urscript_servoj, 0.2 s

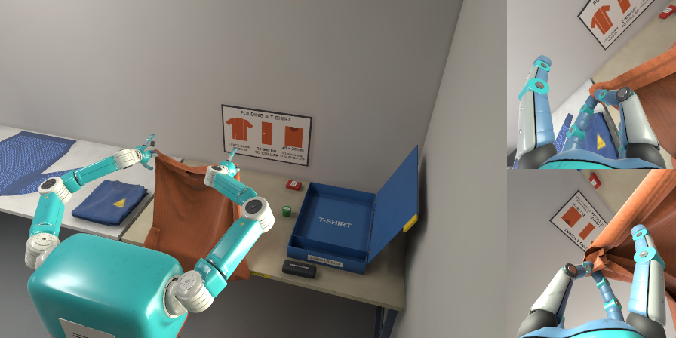R joints 101 47 -87 86 42 -59 -9, 696 -155 448, 92 -1 -40, 0 100 -1, 0, tips 0 -5 124, 75 0 122, 0 8 123, -75 0 122. L joints 78 52 -54 90 -143 64 -32, 695 235 449, 91 -1 -40, -1 -100 0, 0, tips 0 14 120, 76 0 122, 0 5 121, -76 0 122. Torso joints 520. Base. Camera -645 -689 1456, 78 26 -58, 31 -95 -1
servoj([1.7674, 0.8207, -1.5124, 1.5036, 0.7389, -1.0250, -0.1591]) # right
rq_move(255) # right
set_thumb([0.000, -0.005, 0.124]) # right
set_index([0.075, 0.000, 0.122]) # right
set_middle([0.000, 0.008, 0.123]) # right
set_ring([-0.075, 0.000, 0.122]) # right
servoj([1.3659, 0.9160, -0.9438, 1.5716, -2.5015, 1.1217, -0.5526]) # left
rq_move(255) # left
set_thumb([0.000, 0.014, 0.120]) # left
set_index([0.076, 0.000, 0.122]) # left
set_middle([0.000, 0.005, 0.121]) # left
set_ring([-0.076, 0.000, 0.122]) # left
set_torso([0.520])
set_base([0.000, 0.000, 0.0000])

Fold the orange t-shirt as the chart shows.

servoj([1.7529, 0.7831, -1.5364, 1.4231, 0.7547, -0.9748, -0.1786]) # right
set_thumb([0.000, 0.026, 0.098]) # right
set_middle([0.000, -0.029, 0.088]) # right
servoj([1.3596, 0.8798, -0.9587, 1.4949, -2.5023, 1.0785, -0.5761]) # left
set_thumb([0.000, -0.009, 0.105]) # left
set_middle([0.000, 0.036, 0.086]) # left
